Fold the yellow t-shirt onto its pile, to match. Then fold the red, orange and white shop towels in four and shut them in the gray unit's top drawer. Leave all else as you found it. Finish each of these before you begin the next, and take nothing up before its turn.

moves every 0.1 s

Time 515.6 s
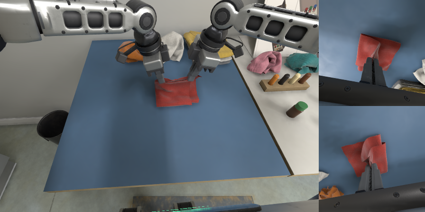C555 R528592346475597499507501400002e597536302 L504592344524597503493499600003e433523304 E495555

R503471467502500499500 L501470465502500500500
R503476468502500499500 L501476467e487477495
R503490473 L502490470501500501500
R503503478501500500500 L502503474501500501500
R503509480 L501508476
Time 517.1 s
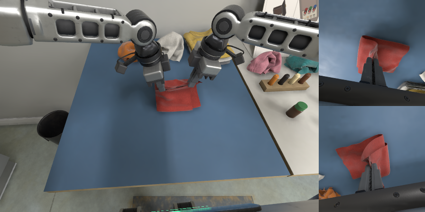C555 R528597344475597500507501400002e599538300 L504597340525597504493498600003e430522303 E495555

R500518523499500499500 L497518522499500500500e513515503
R500519523499500499500 L498519522498500501500
R500519523499500499500 L498519521498500501500
R500520522498500499500 L498519521498500500500
R499519520 L498518519498500500500
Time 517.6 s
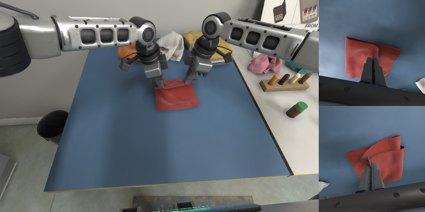C555 R527607356476597496507498400002e590542305 L503606351525597500493502600003e438531304 E495555

R500516517499500500500 L498516516
R501513514 L498514513499500501500
R500512513499501499500 L498513512
R500511511 L498511510499499501500
R501507506
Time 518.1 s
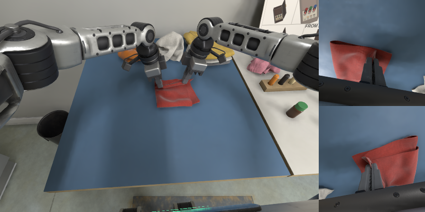C555 R527613362476597494507496400002e581545307 L503612357525597498492504600003e446538304 E495555

L499502502
hold
hold
R501502503 L499503504
R501503505 L499504508
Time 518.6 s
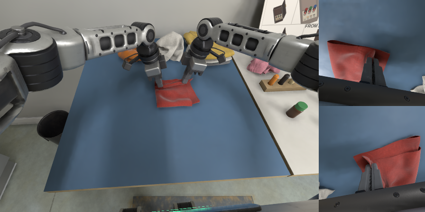C555 R527613363476597495507496400002e580546308 L503613358525597498492504600003e448539304 E495555

R501504506 L498505510
R502505506 L498504509
hold
L499502502
hold
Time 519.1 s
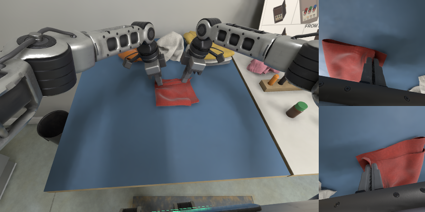C555 R527614365476597495507496400002e577546308 L503614361525597498492504600003e454541303 E495555

hold
hold
R501501502501500500510 L499501501501500500510
R501501504501500500516 L499501503501500500515
R501501505501500499500 L498501505501500501500
R500501504501500500508 L501501504501501501508
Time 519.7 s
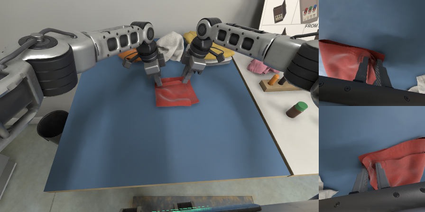C555 R527614366476597496507497400018e577546308 L502614362524597499492503600018e455541303 E495555

R500500504502500500500 L500500504502500500500
R500499504502500500500 L500499505502500500500
R499498506503500500500 L499497507503500500500
R499498508503500500500 L500497507
R499497509502500500500e495495503 L499497509502500500500
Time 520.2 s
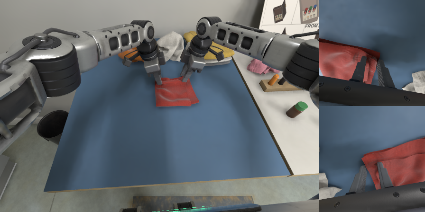C555 R527614369476597500507501400026e576546309 L502613366524597503493499600026e456541302 E495555

R499495510503500500500 L500496509503500500503
R499488510505500500500 L499489510505500501500
R500481510506500501503 L499481510506500501500
R501477506506500501500 L496477506506500500500
R503477501506500500500 L492476501506500500500e466477506
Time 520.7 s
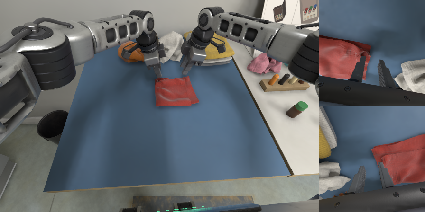C555 R526606374475597508507510401029e578542309 L501606370523597511493490599029e452536304 E495555

R504477498506500500500 L489476498506500500500e466475505
R504478498505500501500 L491478497505500500500
R502487498503500501500 L494487498503500500500
R500495500 L498496499
hold
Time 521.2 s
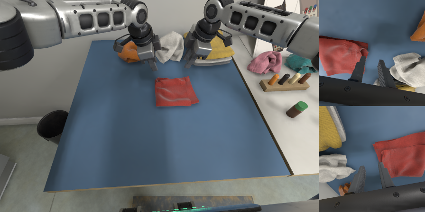C555 R528598373474596515507517402029e585538308 L498598369523596518493483598029e441528305 E495555

R500500500
hold
R500501498500500499520 L498499501501500501503
R498506488497500497500 L490497507503499503500
R496511476494500494522 L480494513506498506503
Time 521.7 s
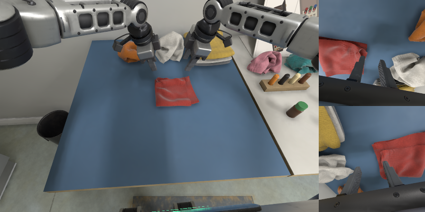C555 R527599371476596513507515401049e585538308 L496597370521596520493481598032e440527305 E495555

R495514470493501493500 L476492515507498507500
R495514469493501493519e500499500 L475492515507498508500
R496514469492500493500 L475492516507498508500
R496513472492500494500 L476493516508498507500
R497514482495500496500 L478494515507498506500
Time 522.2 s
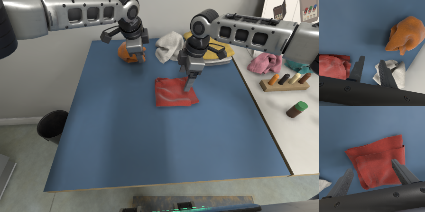C555 R525606355488599500507501400088e584539308 L483593379507594533493467594033e437523304 E495555

R499513493 L480497513506498506503
R500513498 L481498513506498506500
R500513499 L482498513506498506500e500495499
R500513499 L481498512506498506500e499495499
R500512500 L483498511505498505500e500497500
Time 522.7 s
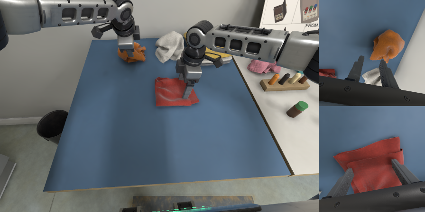C555 R525613353490599499507500400088e583542307 L473591385496590544494456590036e436521304 E495555

R500507500 L489499507503498503500
hold
R500500500
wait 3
R500501500
R500502500
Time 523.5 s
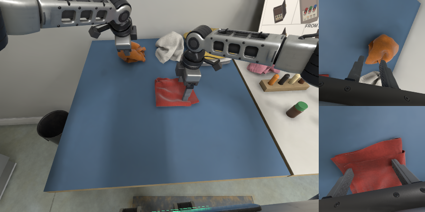C555 R525615353490599499507500400088e583543307 L470591387493589546493454588036e436521304 E495555

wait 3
R500501500
hold
R500501500
hold
hold
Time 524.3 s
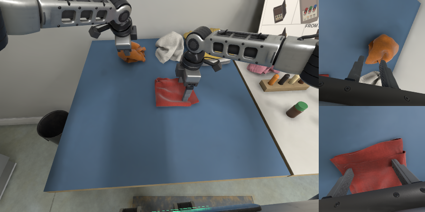C555 R525616353490599499507500400088e583544307 L470591387493589546493454588036e436521304 E495555

R500501500
R500502500
hold
R500501500
hold
hold
hold
R500502500
hold
R500502500
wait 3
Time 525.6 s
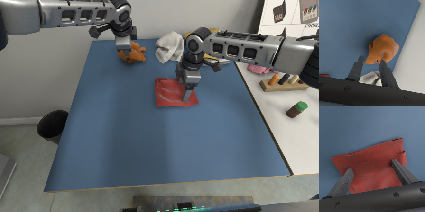C555 R525616353490599499507500400087e582544307 L470591387493589546493454588036e436521304 E495555

R506502499
R513502498
R522502496
R529502495
R532502495
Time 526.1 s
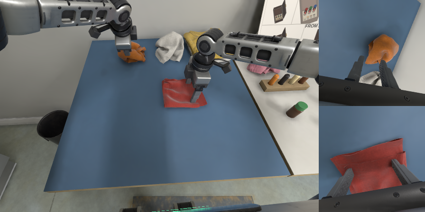C555 R534616352490599499507500400088e589544304 L470591387493589546493454588036e436521304 E495555

R532502495
R532502494
R532502494e521495488
R532502494e520494488
R533501495e519496487
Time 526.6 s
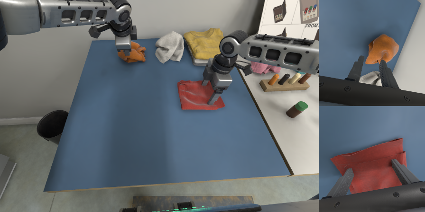C555 R550616349490599499507500400088e600542298 L470591387493589546493454588036e436521304 E495555

R532502494e519497485
R532502494e518497485
R532501495e517496485
R532502495e516496485
R532502495e515496485
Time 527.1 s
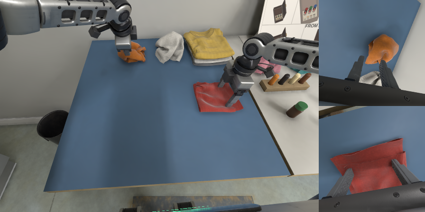C555 R566616347490599499508500400088e609540291 L470591387493589546493454588036e436521304 E495555

R531501494e513496487
R525502495
R517502496
R509501498
hold
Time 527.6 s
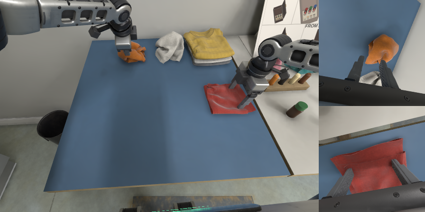C555 R576616345490599499508500400088e614538286 L470591387493589546493454588036e436521304 E495555

hold
hold
R500494499500501502497 L503502499501507502503
R499485499499501503504 L505503498501514505506
R498480499499500504500 L505504497500517506500
R498480499500500504500 L506504496500517505503
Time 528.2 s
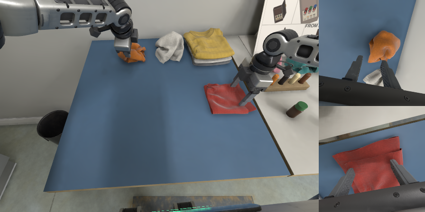C555 R575611344486599498507499400082e616537284 L472592386496588548510453588042e435521304 E495555

R498480499500500504500 L507504496500517505500
R496480498499500505491 L507503496501516505500
R489482493499500507500 L506504497501515505500
R480484487499500509492 L506505497501514505503
R475484485499500511500 L508504497501513505500e502498500
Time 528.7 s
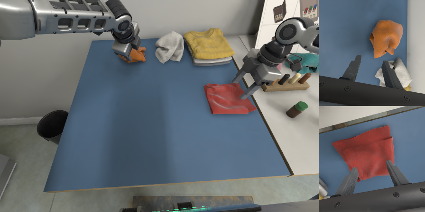C555 R570601341475597498507499400065e618534281 L475595384502587549539454580048e433522304 E495555

R475484484499500512493 L508504497501513505500
R475485484499500512500 L508504497501513505500
R476484484499500511492 L507505496501512505500
R475484484499500511500 L507504496501512504500
R477485485499500511500 L507504497501512504503
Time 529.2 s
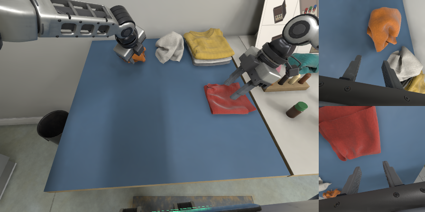C555 R557593333456590497507500400050e622534276 L479597383505587550560457567048e433522304 E495555

R486491491 L505503498501508503500
R495496497
L500500500
hold
hold
hold
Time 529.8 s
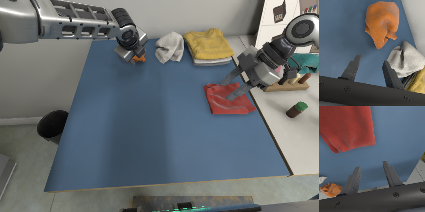C555 R553590331451587496507499400050e622533275 L480598382507586550566459563051e433523304 E495555

B504500500
B515500500
R500501501500500501500 B528500500
B532500500
R500501501500500500500 B525500500
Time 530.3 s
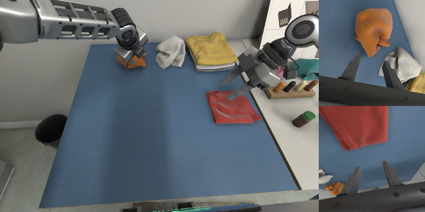C555 R553591330450587496507499400050e622533272 L480598382506586550566459563051e434522302 E495555

hold
hold
hold
hold
hold
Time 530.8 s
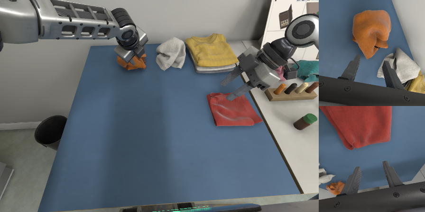C555 R553591330450587496507500400050e622533274 L480598382506586550566459563051e433523304 E495555

hold
hold
L502509504
L505518508
L507522510
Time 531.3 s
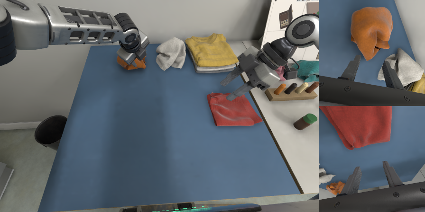C555 R553591330450587496507500400050e622533274 L482603384506586550566459563051e436526304 E495555

L506520510
L504518509
L502516509
L501515509
L501514508
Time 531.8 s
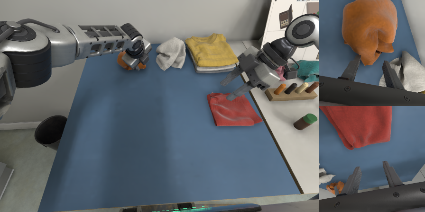C555 R553591330450587496507500400050e622533274 L483612389506586550566459563051e445537304 E495555

L501508505
hold
hold
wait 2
L499501500500500500493
L499501499500500500487
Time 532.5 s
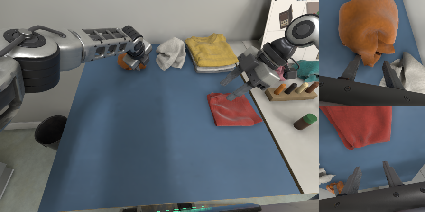C555 R553591331450587496507500400050e622533274 L483613390506586550566459563049e448539303 E495555

L498502499
L498501499500500500493
hold
L499501499500500500494
L499502499
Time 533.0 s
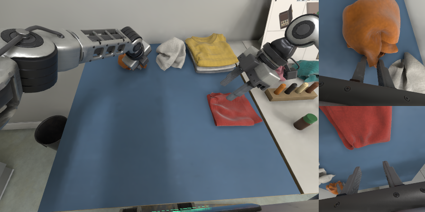C555 R553591330450587496507500400050e622533274 L482614390507586550566459563025e446539304 E495555

L498502499500500500494
hold
L498501499500500500494
hold
L498501500500500500496
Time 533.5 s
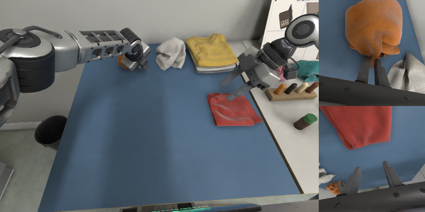C555 R553591331450587496507500400050e622533274 L482614389507586550566459563013e445539304 E495555

L498501500
L498502499
hold
hold
hold
L500500500500500500495
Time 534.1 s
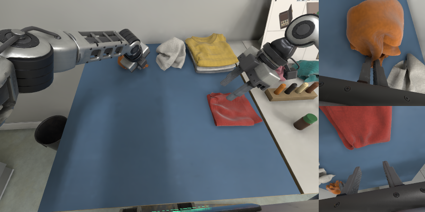C555 R553591330450587496507500400050e622533274 L481615389507586550566459563008e445539303 E495555

hold
hold
hold
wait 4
L498488493
L496476485e473470503
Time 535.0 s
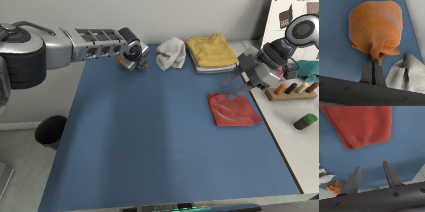C555 R553591330450587496507500400050e622533274 L480612387506586551566458563003e442537304 E495555

L494470481e472463502
L495473482
L498483489
L499494496
hold
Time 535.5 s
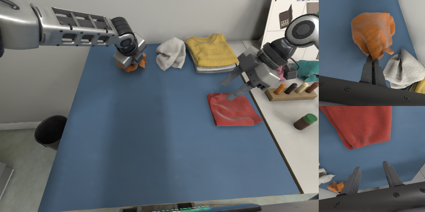C555 R553591330450587496507500400050e622533274 L479603381507586550566458563003e433525304 E495555

hold
hold
hold
hold
hold
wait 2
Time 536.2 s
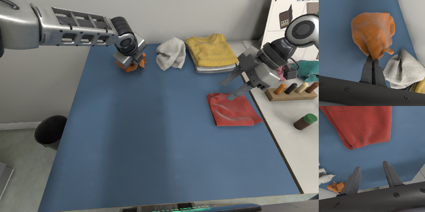C555 R553591330450587496507500400050e622533274 L479603381507586550566458563003e433525304 E495555

R497499500500500503500 L498493487501497497500
R495498500500500507497 L495486475501494494500
R494498500499500508500 L493482470501493493500
R494498501499500508500 L493483470500492494500
R494498501500500508500 L493483470500492494500
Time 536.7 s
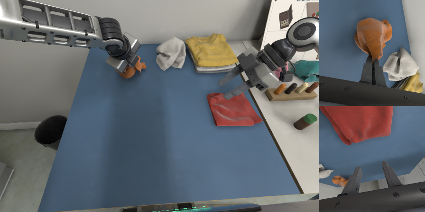C555 R551590331440580496507500400047e623534274 L476595368509585553554451569003e421517300 E495555

R494497500500500508500 L494481470500492493500e476483488
R492497500499500508500 L497475473501493492500
R490497501499500509497 L500468477501494492500
R489498501499500510500 L502464479501494492500
R490498501500500510500 L502464478501494492500
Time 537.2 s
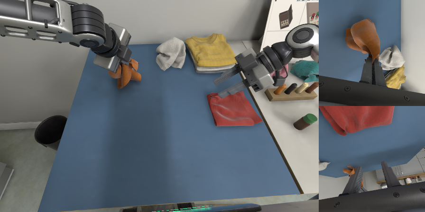C555 R546588331428569495507500400044e622536273 L475579355515582556537443573003e409508293 E495555

R490497501500500509500 L502464478502495492500
R490497500499500509500 L502464479502495492500e485483484
R489497500499500509500 L501464479501494492500
R490497501500500510497 L502463479501494493500
R490497502500502509500 L503462484501496493500
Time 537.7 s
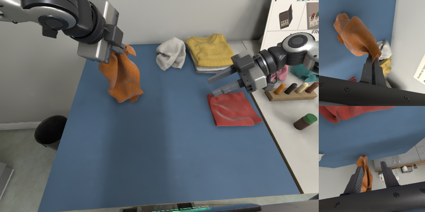C555 R541587332417556494507500400041e621540274 L476560343520577560522437574003e401500285 E495555

R490498502500503509500 L504461491501497494500
R490498501500504509500 L504461494501497494500
R491498501500504508500 L504461494502497494500e497485488
R491497501500504508500 L504460494502498494500e497484487
R490497502500504509497 L504460493501498494500
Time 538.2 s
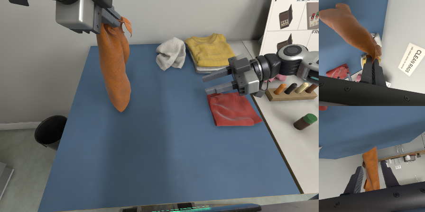C555 R535585332409542500500501400041e621543273 L478539339526573563511433573003e398493278 E495555

R490498502500504509500 L504460494501497494500
R491498502500503508500 L504460494502497495500
R491497502500503508500 L504460494502497494500
R491498502500504508500 L504462494501497494500
R493499501500503506500 L502470496501498495500e500490491
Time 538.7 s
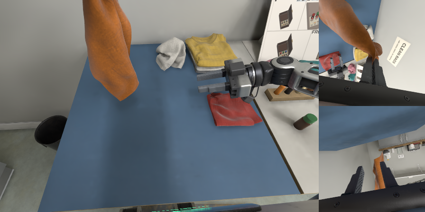C555 R530584333404528507493500400038e620547272 L480518336530569566500431572003e397487273 E495555

R496498500500502504500 L501478497501499497500
R497498500500502504500e499507496 L500482498501500498500
R496499500500502504500 L500483498501500498500
R496500499500502503500 L500483499501499497500
R496499499501501502500e499507496 L500483499501499497500
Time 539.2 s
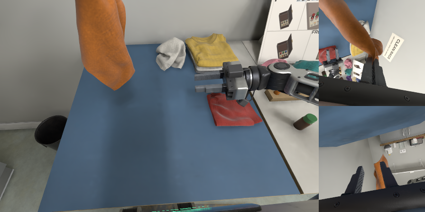C555 R528584333403522510490500401038e620550270 L480508335532566568495430571003e397484270 E495555

L500489499
R499500500500500501500
hold
hold
hold
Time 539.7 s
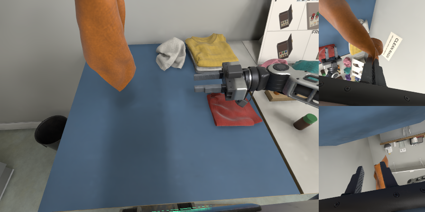C555 R528584333403521510490500401038e619552270 L480507335532566568495429571003e397484270 E495555

hold
hold
hold
hold
hold
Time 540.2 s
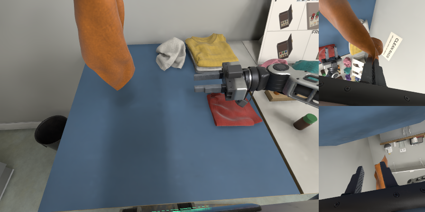C555 R528584333403521510490500401038e619552270 L480507335532566568495429571003e397484270 E495555

hold
hold
hold
hold
hold
